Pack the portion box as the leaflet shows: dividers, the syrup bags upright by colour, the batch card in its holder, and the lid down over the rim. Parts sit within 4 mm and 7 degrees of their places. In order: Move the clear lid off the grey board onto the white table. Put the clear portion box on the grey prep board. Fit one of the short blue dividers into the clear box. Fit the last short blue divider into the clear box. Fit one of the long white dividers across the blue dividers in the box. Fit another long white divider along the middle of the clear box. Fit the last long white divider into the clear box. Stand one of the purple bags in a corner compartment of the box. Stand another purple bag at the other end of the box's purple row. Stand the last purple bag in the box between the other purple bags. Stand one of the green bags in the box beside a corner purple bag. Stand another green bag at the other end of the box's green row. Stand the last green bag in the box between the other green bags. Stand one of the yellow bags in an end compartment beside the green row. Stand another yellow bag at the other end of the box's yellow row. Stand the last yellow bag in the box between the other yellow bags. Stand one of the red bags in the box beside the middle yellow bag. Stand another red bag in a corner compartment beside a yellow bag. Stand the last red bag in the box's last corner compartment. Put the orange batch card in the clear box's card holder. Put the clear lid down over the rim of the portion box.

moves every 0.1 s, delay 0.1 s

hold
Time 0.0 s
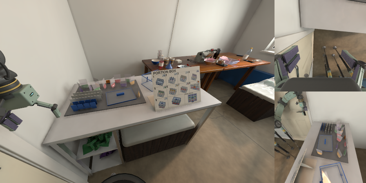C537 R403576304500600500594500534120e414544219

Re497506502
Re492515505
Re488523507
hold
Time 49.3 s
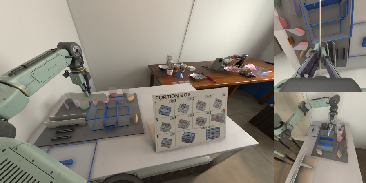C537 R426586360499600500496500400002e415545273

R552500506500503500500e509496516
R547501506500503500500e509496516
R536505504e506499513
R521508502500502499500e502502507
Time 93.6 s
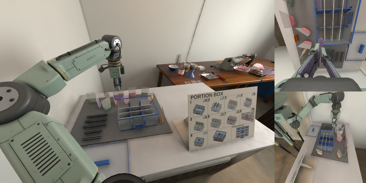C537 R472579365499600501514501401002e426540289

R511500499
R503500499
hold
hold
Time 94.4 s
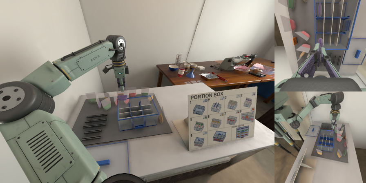C537 R476580364503600500518499402002e427541291

hold
hold
hold
hold
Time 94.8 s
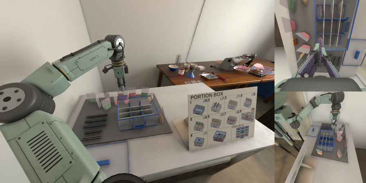C537 R476579365505600500518499402002e426542292

hold
R500501500
R500508500501500499500
R500518500
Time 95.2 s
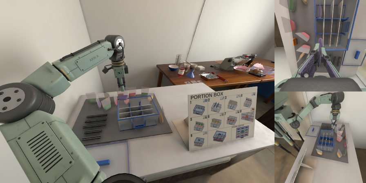C537 R476580365505600500518499402002e426542292

R499531500e492513498
R500540500e492515498
R500545500e491519499
R500543501e492520501
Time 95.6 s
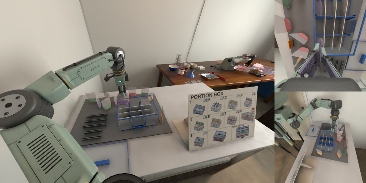C537 R476594365505600500518499402002e423547291

R500533501e494515501
R500524500e495512500
R500515499e497506499
R500512500
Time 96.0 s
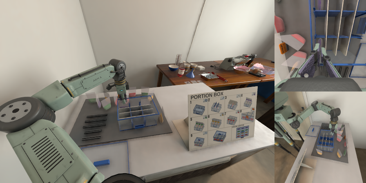C537 R476607365505600500518499402002e420554291

R500506500
R500502500500500500503
hold
hold
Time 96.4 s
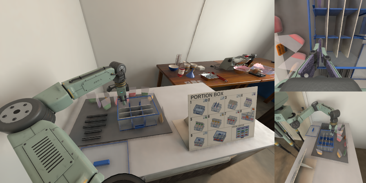C537 R476609365505600501518500402006e420555291

hold
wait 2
R500489500
R500479500
R499472500500495500500
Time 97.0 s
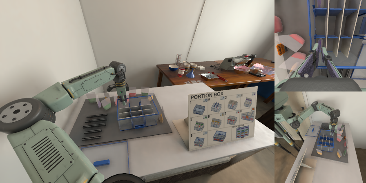C537 R476608365505600500518499402008e420555291

R496473501500489500512e504483496
R488482503500484500500
R481494506499481501500
R477500507499480501500
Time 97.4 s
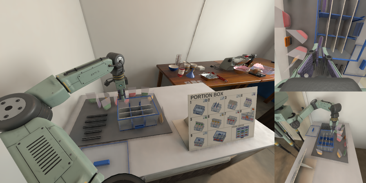C537 R474597365505600502532500405013e421549290

R476500507499480500500
R476500506500480500500e498495493
R475500507500480501500e499494494
R475500507500480501500e500495495
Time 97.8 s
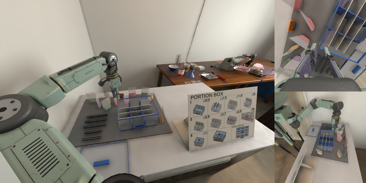C537 R464597368504600501558499419020e420548288

R476500507499480501500e500497497
R476500507499480500500e500497498
R477499507500481500500e497505499
R476500506500481501500e496511501
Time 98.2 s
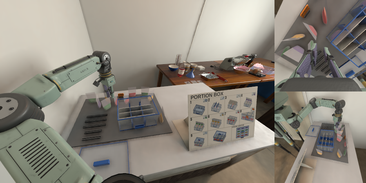C537 R454597371503600501579498439020e420547286

R476501506499480501500
R476500507499480501500
R476500507500481501500
R476500507500481501500
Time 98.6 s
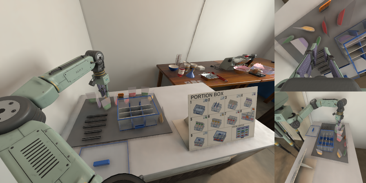C537 R443597374502600501594498465020e420549287

R476500507500480501500
R476500507500480501500
R477500506499481501500e504496504
R477500506499481500500
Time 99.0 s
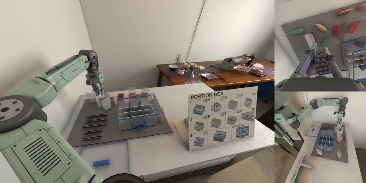C537 R433597377501600501600499493020e420550288

R478501506500482501500
R484505504500487501500
R490508503500492501500
R496507502
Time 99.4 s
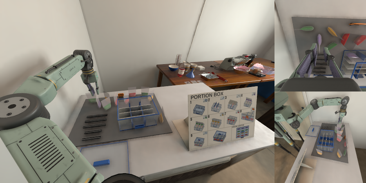C537 R424598379500600500598500518020e421550290

R499503501500499500500
hold
hold
hold
R501510500
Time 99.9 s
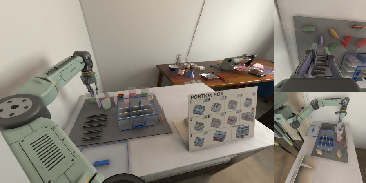C537 R423600380500600500598500521020e421551290

R501520501
R501526501500501500500e496509499
R501523501
R501514501
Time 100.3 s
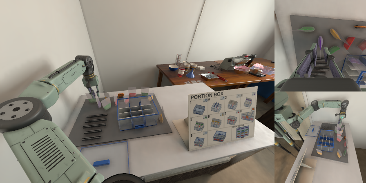C537 R424607380500600500598500521020e420554290

R500506500
hold
R500499500500500500486
hold
